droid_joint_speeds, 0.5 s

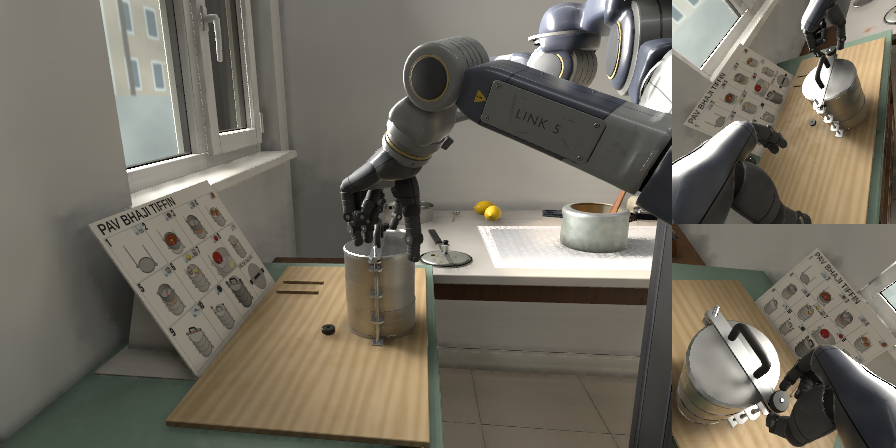R joints 42 90 -110 119 42 -55 71, 434 -77 191, 3 1 -100, 91 41 3, 18, tips 16 24 125, 15 68 125, 7 44 73, -10 41 65, -22 40 58. L joints 82 62 -78 118 79 -77 -15, 401 234 247, 0 0 -100, -71 70 0, 84, tips 15 3 124, 23 -96 125, 7 -97 126, -10 -40 66, -21 -39 60. Torso joints 634. Base. Camera 354 830 429, 18 -95 -25, -98 -18 -5

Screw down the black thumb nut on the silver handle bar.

[0.00, 0.00, 0.00, 0.00, 0.00, 0.00, 0.00, 1.00, -0.024, 0.026, -0.001, 0.025, -0.027, -0.002, 0.000, 0.000, 0.000, 0.000, 0.000, 0.000, 0.000, 0.000, 0.000, 0.00, 0.00, 0.00, 0.00, 0.00, 0.00, 0.00, 0.13, 0.000, 0.000, 0.000, 0.000, 0.000, 0.000, 0.000, 0.000, 0.000, 0.000, 0.000, 0.000, 0.000, 0.000, 0.000, 0.000, 0.000, 0.000, 0.000]
